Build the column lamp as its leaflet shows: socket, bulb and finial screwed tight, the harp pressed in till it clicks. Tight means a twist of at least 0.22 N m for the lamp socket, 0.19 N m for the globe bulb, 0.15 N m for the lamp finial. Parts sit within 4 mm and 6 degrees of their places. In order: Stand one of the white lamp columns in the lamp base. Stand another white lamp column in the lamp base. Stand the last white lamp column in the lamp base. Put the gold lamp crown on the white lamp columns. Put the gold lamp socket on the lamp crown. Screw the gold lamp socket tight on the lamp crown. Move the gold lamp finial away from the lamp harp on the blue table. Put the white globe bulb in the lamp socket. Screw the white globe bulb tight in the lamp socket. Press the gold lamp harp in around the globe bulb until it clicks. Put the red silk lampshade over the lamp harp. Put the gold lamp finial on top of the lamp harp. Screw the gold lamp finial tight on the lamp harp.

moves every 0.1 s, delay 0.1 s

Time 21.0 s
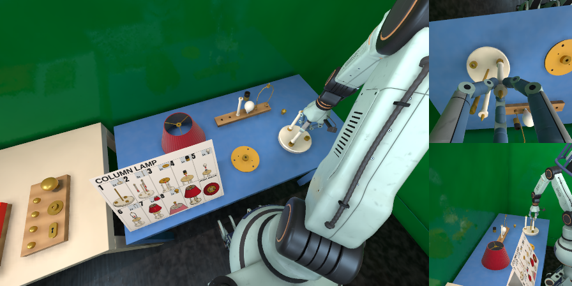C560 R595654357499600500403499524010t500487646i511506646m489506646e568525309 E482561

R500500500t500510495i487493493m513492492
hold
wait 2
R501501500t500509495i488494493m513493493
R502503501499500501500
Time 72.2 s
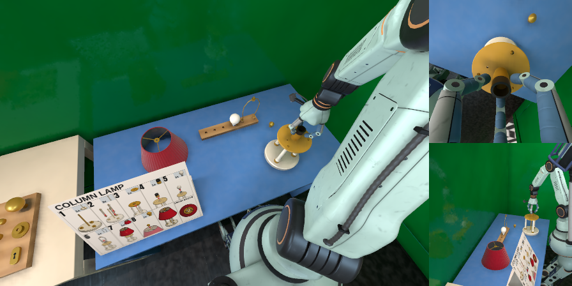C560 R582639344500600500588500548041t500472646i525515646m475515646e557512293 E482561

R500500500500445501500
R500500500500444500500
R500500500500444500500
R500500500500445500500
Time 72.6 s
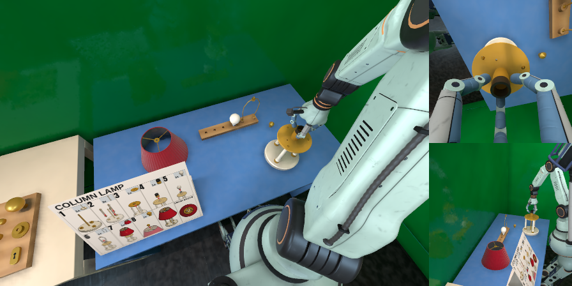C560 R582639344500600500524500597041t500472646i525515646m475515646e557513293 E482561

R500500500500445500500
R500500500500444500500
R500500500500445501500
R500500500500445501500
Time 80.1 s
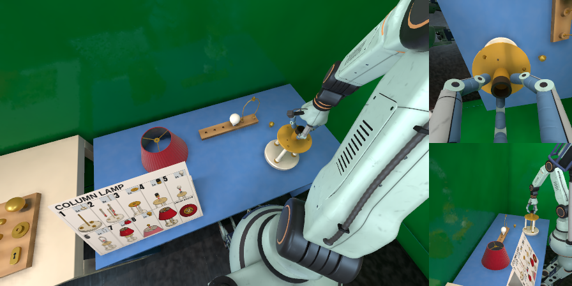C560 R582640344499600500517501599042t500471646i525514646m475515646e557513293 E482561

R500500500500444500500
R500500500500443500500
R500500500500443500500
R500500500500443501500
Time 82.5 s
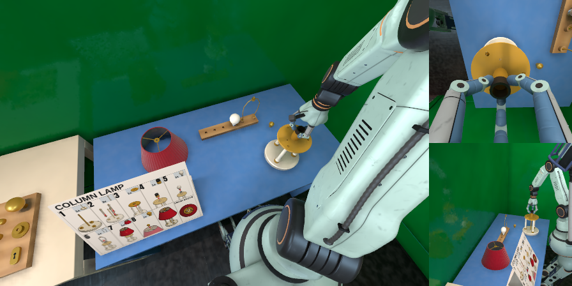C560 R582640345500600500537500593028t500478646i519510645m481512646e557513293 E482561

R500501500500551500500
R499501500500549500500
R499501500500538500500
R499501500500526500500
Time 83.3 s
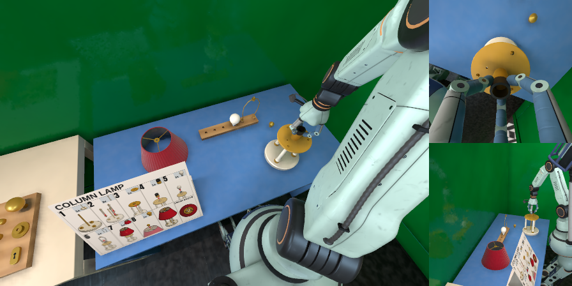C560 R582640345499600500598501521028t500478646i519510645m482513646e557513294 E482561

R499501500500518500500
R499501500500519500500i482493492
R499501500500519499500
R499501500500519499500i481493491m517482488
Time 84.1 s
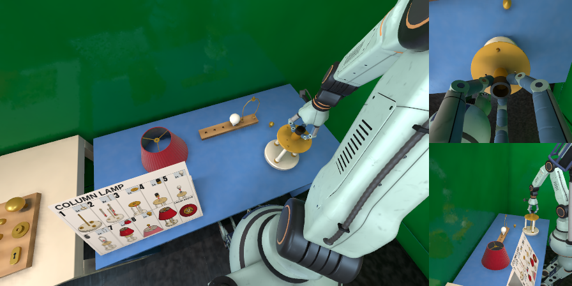C560 R582640345500600500595500470028t500479646i521509646m483514646e557513294 E482561

R500501501500507500500i478497491
R500501501500507500500
R500500500500500500500i478498491m514478489
hold
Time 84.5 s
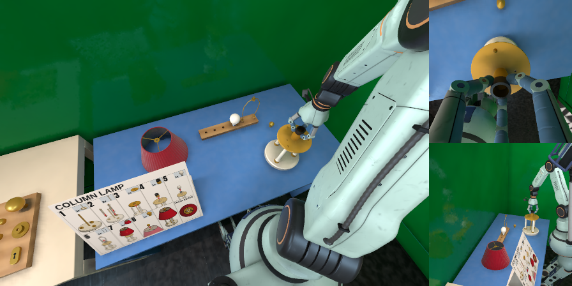C560 R582640344500600500594500465028t500479646i521509646m483514646e557513293 E482561

hold
Rt501515493i478499491m514478488
hold
Rt501514493i479497491m515480488
Rt500507497i490498497m508492496
Rt500499500i500500501m500500501
Rt500498500i502501500m498501500
R500499500t500496500i503503500m496501500
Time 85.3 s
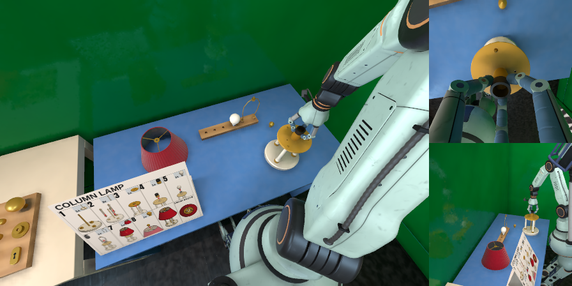C560 R582640344500600500594500466031t500477646i522509646m482515647e557513293 E482561

R500499500500500500500t500490500i508506500m490503500
Ri508507500m490502500
Ri504505500m493501500
Rt500499500
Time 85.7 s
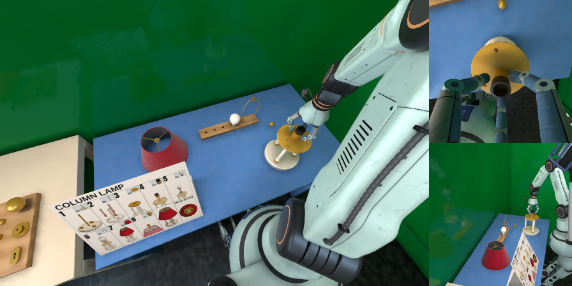C560 R582640344500600500594500466049t500467647i529515646m473517647e557513293 E482561

Rt500501500i499501500m500499500
R500490501t500505500i496498500m504497500
R499476503500498500500t500505500
R498473512500489500500i496498500
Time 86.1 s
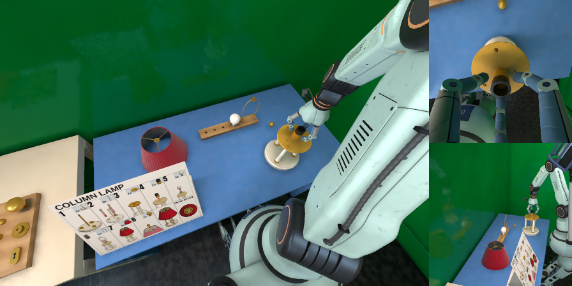C560 R582637345500600500594500466046t500470647i527516646m473516647e556511290 E482561

R497482524500475500500t500504498i495497498m506497498
R497492531500466500500t500501500i499500500m501499500
R497497531500462500500t500499501i500500501
R497501527500461500500
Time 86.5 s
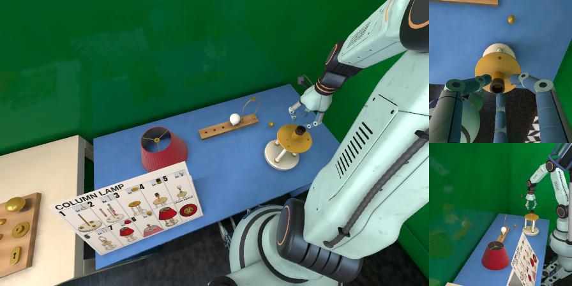C560 R581630355500600500600500504038t500473646i523514646m477513646e556513294 E482561

R497503524500461501500t500499500
R498508523500462501500
R498513523501461500500
R497517523501461500500
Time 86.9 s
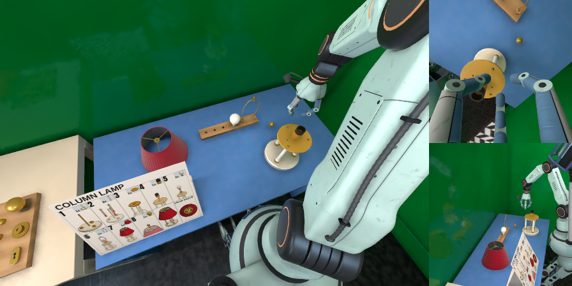C560 R579632366499600499581501559040t500472646i524514647m476514646e557518302 E482561

R497520523501460500500
R497523523501461500500
R497525524500461500500
R497527527500461500500
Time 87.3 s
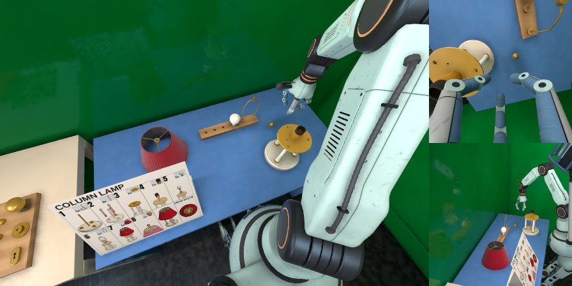C560 R578641376500600500534500594040t500472646i524514647m476514646e559526313 E482561

R497530530501461501500
R497539527501467501500
R497552521501477500500
R498556513501488500500
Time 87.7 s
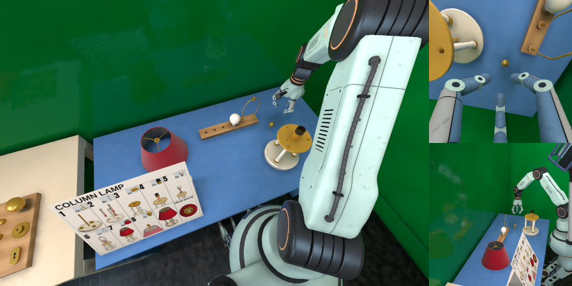C560 R576657388499600499481501598040t500472646i524514647m476514646e560540326 E482561

R499555505501495500500
R500545500
R500534499
R500519499
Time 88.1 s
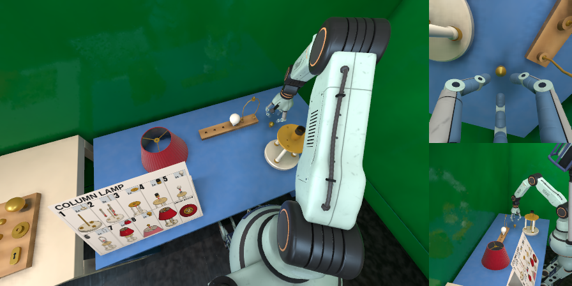C560 R576678390499600499474500597040t500472646i524514647m476514646e562553334 E482561

R500509499
hold
R500500500
hold
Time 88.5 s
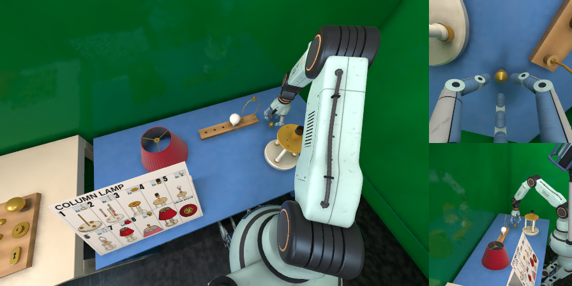C560 R576682390499600500474500597040t500472646i524514647m476514646e562554334 E482561

hold
R500501500
R499509501
R499518501
R499521501
R500518500
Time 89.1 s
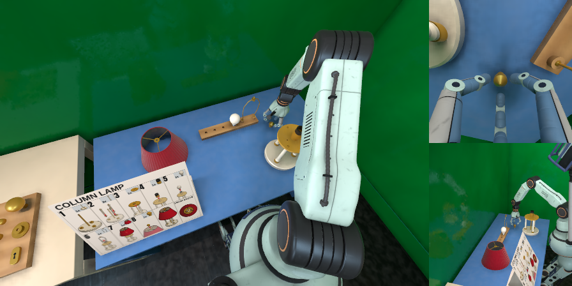C560 R575688390499600500474500597040t500472646i524514647m476514646e562559337 E482561

R500511499
R500504500
hold
hold
Rt500505500i494497500m505497500
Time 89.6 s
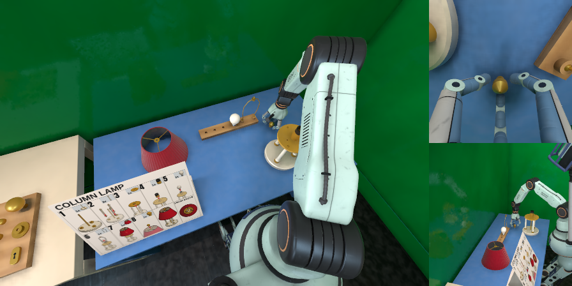C560 R575691390499600500474500597040t500472646i524514647m476514646e563561337 E482561

Rt500511500i490494500m509495500
Rt500502500i498499499m502499500
Rt500505498i493496497m507496497
Rt500508496i489494494m511494494
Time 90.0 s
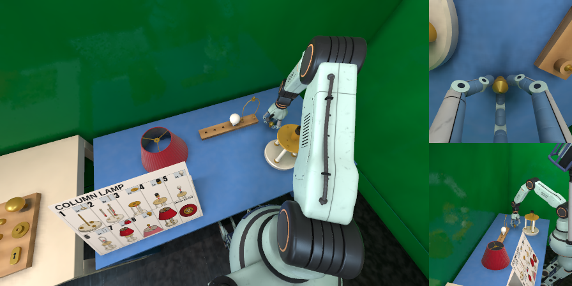C560 R575691390499600500474500597027t500478646i518511646m482510646e563561337 E482561

Rt500511496i486492493m514492493
Rm513493494
hold
hold
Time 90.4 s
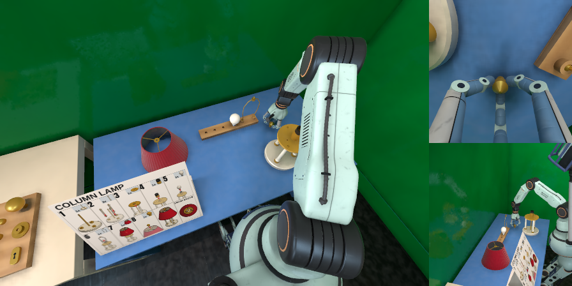C560 R575691390499600500474500597023t500480646i517510646m484509645e563561337 E482561

R500484500
R500467500
R500453500
R500444500
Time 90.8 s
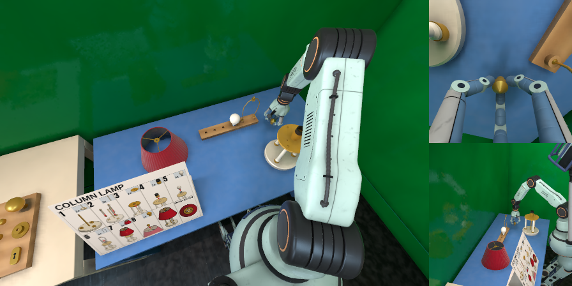C560 R575678390499600500474499597023t500480646i517510646m484509645e562552333 E482561

R499437499
R495438495
R481449482
R467464469
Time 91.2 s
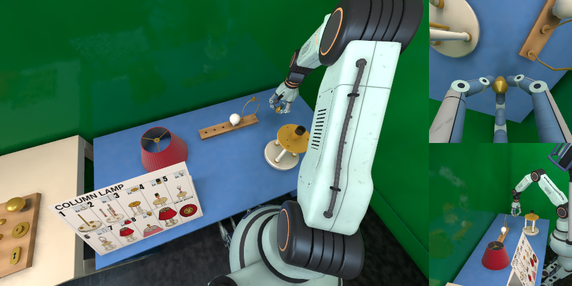C560 R572653386499600501474499597023t500480646i517510646m484509645e557535322 E482561

R457481461
R452495458
R451510460
R451520463
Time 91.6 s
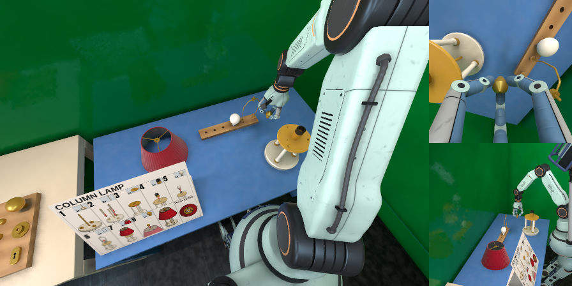C560 R553650369500600501474499597023t500480646i517510646m484509645e548524311 E482561

R452529468
R454537474
R456544483
R460547491
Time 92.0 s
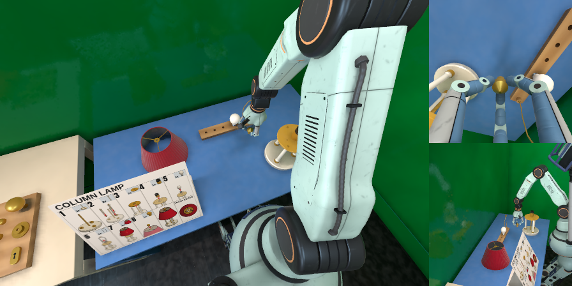C560 R533666357500600500474500597023t500480646i517510646m484509645e538528315 E482561

R472550497
R486548500
R494540501
R498527501
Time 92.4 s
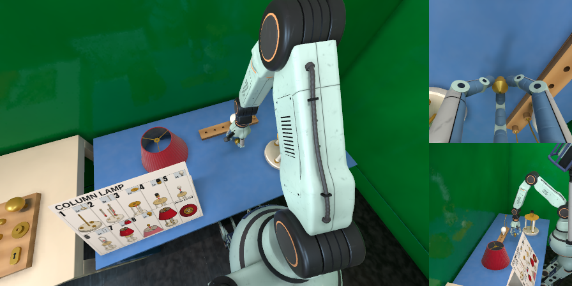C560 R525686356500600499474500597023t500480646i517510646m484509645e531542326 E482561

R499514500
hold
R500500501
hold
hold
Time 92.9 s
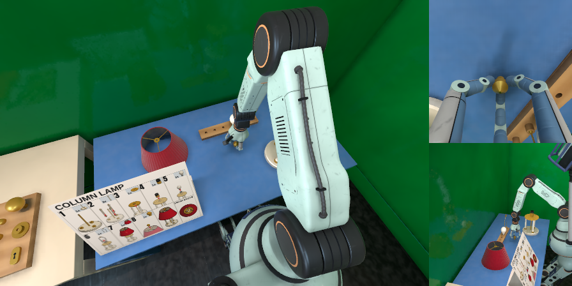C560 R524689356499600500474500597023t500480646i517510646m484509645e531545328 E482561

hold
R500501500
R500503500
R500505500
R500506499
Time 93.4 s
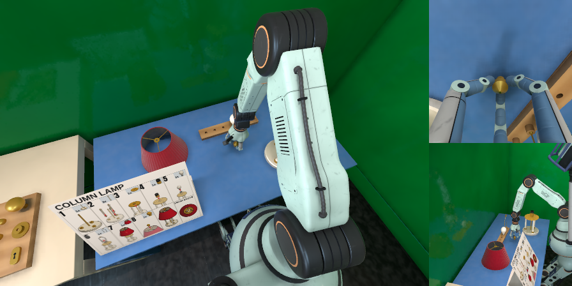C560 R524691357499600500474500597023t500480646i517510646m484509645e531546329 E482561

R500504499
R500499500
hold
hold
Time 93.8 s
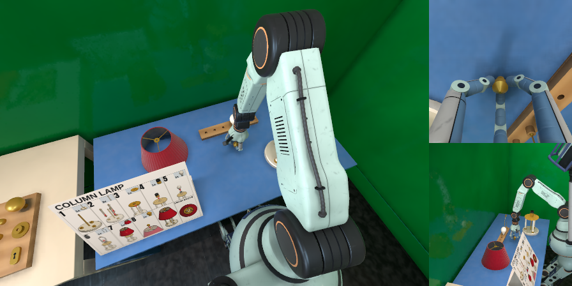C560 R524691357499600500474500597023t500480646i516510645m484509645e531547329 E482561

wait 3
R500500499t500507497i491495496m508496496
Rt500502499i497498499m502499499
Rt500499500i501501500m499501500
R500499500t500496500i503501500m497501500
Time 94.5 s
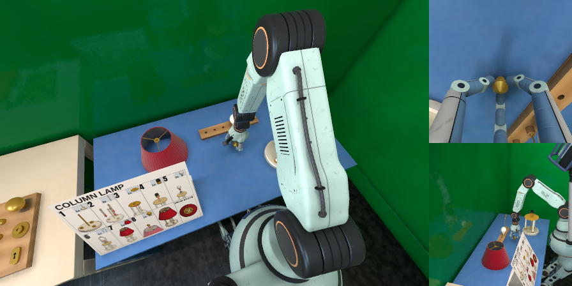C560 R524691356499600500474500597024t500479646i517510646m483510646e531546329 E482561

Rt500494500i505502500m495503500
R500499500t500494500i506503500m495503500
Rm496503501
Rt500499501i503502501
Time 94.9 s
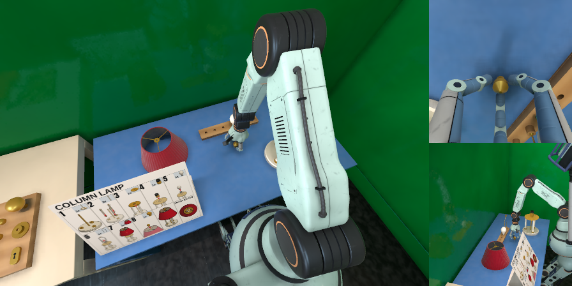C560 R524690356499600500474500597036t500473646i522513646m478513646e531546329 E482561

R500498500t500493501i506504501m493504501
R500485500t500485500i513508500m486508500
R500470501t500486500i512507500
R500455503500499500500
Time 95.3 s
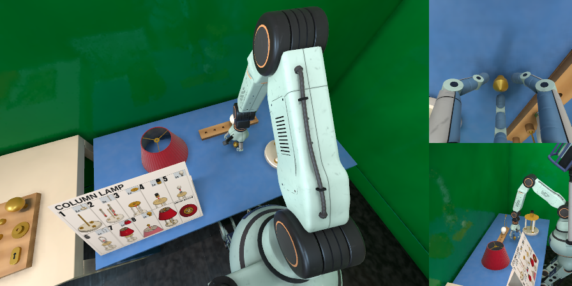C560 R524686356499600500474500597058t500462647i531518647m468518647e532541325 E482561

R500446506500497500500
R500443518500490500500
R499446530500482500500
R499448538500474499500
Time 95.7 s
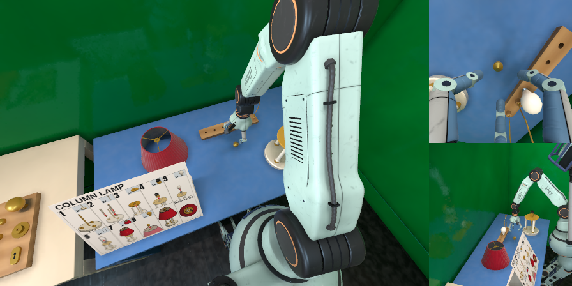C560 R524663362499600501464499593069t500457647i537521646m463522646e535528314 E482561

R499451541500468499500
R499457546500464500500
R499470548500464500500
R499505538500474500500
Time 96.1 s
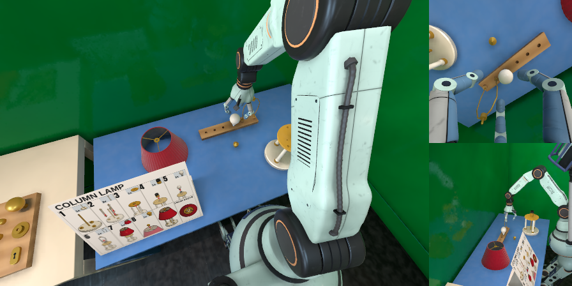C560 R524643380499600501425499566069t500457647i537521646m463522646e536528314 E482561

R499537525500486500500
R499551512500494500500
R499551503
R500541499
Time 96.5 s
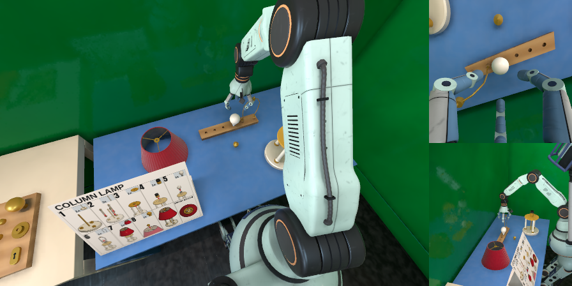C560 R523657389499600499413500550070t500457647i537521646m463522646e535540325 E482561

R500528499
R500515499
hold
hold
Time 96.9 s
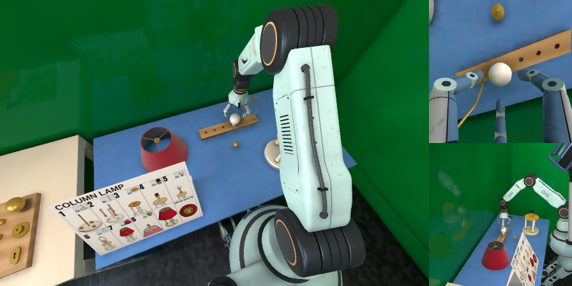C560 R523668389499600500414499550070t500457647i537521646m463522646e534545328 E482561

hold
hold
R500508501
R500516501
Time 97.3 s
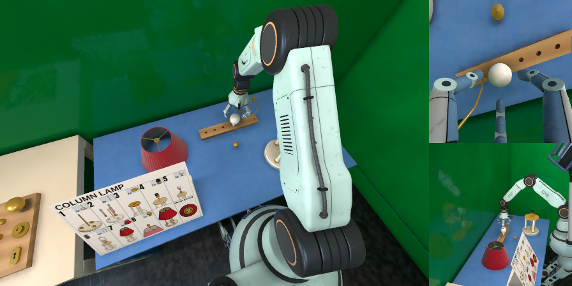C560 R523669389499600500414499550070t500457647i537521646m463522646e534545329 E482561

R500521500
R500522499
R500519500
R500515500
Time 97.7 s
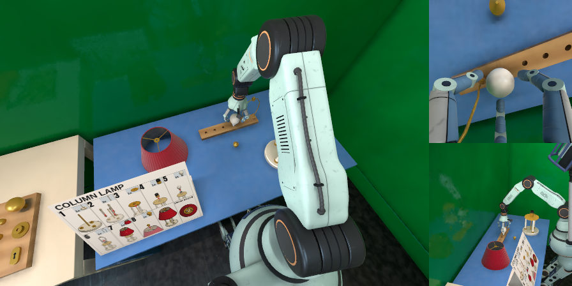C560 R523678389499600500414499550070t500457647i537521646m463522646e533551332 E482561

R500508500
R500503500
hold
hold
Rt500506500i495497500m505497500
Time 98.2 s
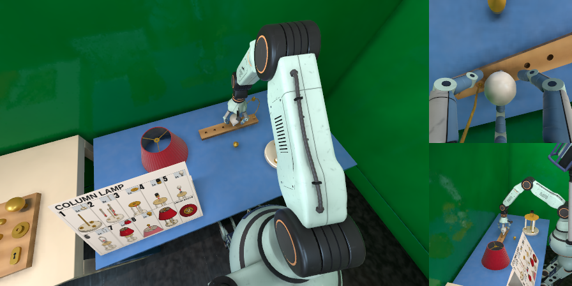C560 R523680389499600500414499550070t500457647i537521646m463522646e533552333 E482561

Rt500512500i490494500m510494500
Rt500511500m510494500
Rt500503499i495497499m505497499
Rt500506498i491495497m508495497
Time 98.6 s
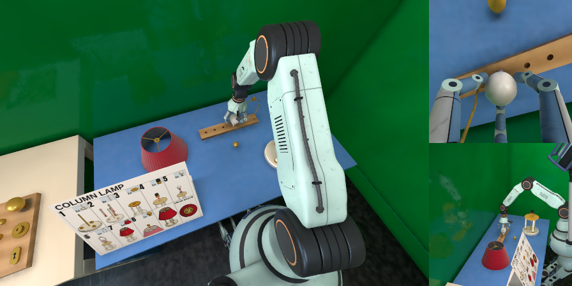C560 R523680389499600500414499550051t500467647i529517647m471517647e533552333 E482561

Rt500510497i487493496m513493496
Rm512494496
hold
hold
R500484500
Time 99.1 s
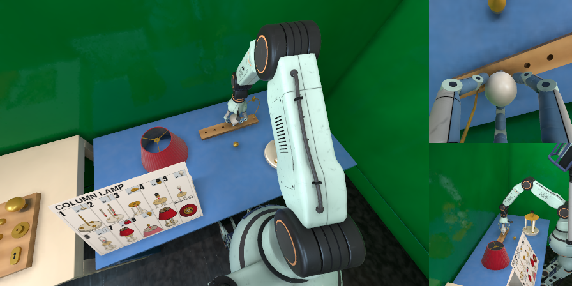C560 R523680389499600500414499550049t500468646i528516646m472516646e533552333 E482561

R500467500
R500452500
R500444500
R500438500
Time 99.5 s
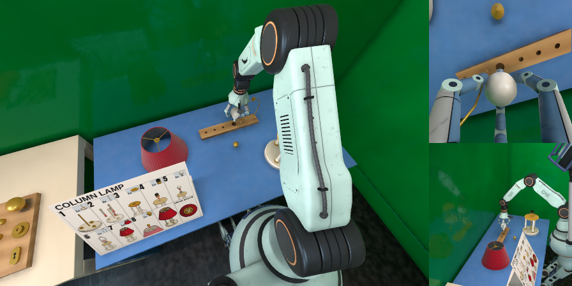C560 R523661389499600501414499550049t500468646i528516646m472516646e534541326 E482561

R501435499
R507439494499497499500
R516445488499493499500
R531460476499483500500
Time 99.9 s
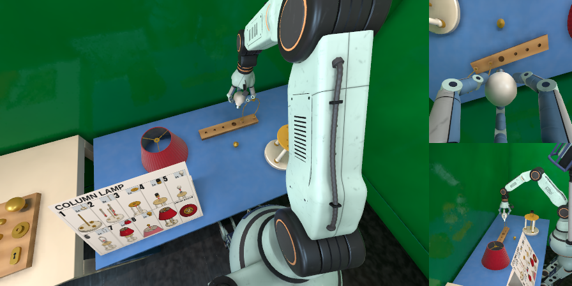C560 R526635386500600500411500546049t500468646i528516646m472516646e538527314 E482561

R544474466499473500500
R549481462500467500500
R549483462500463500500
R548484463499461499500
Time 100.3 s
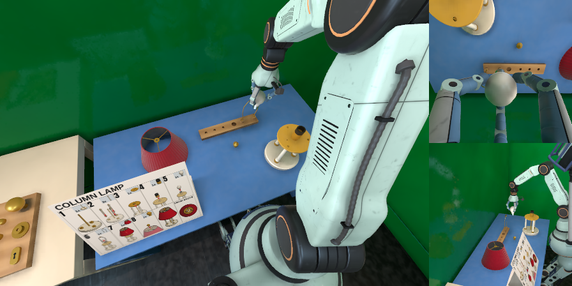C560 R546625371499600501400499501049t500468646i528516646m472516646e545515299 E482561

R547484463499460499500
R547484463499461499500i489492496
R549484461499462499500
R546489464499468499500
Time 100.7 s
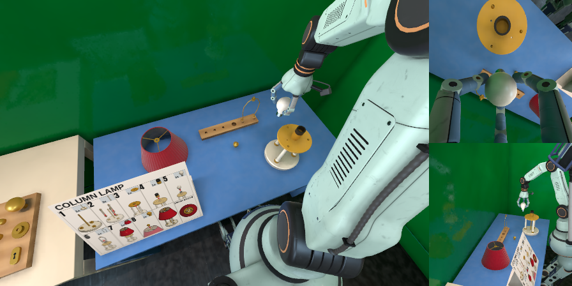C560 R567618355499600500416499446049t500468646i528516646m472516646e550509285 E482561

R542496468499474499500
R532504476499483499500
R520509484500490499500
R510508493
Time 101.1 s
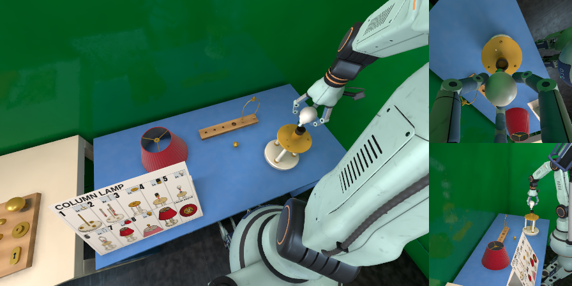C560 R581619345499600500434500424049t500468646i528516646m472516646e552507280 E482561

hold
R500501500499500500500
R500500500i488494496m510493497
hold
